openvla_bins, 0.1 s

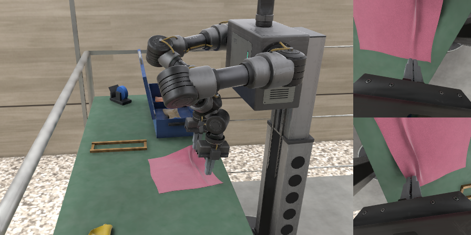R 81 119 1487, -12 92 38, -97 -4 -23, 2. L 117 199 1316, -12 89 44, 97 3 23, 0. Base. Camera 786, 0 -91 -41

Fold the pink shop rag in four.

128 128 128 128 128 128 12 128 128 128 128 128 128 12 128 128 128
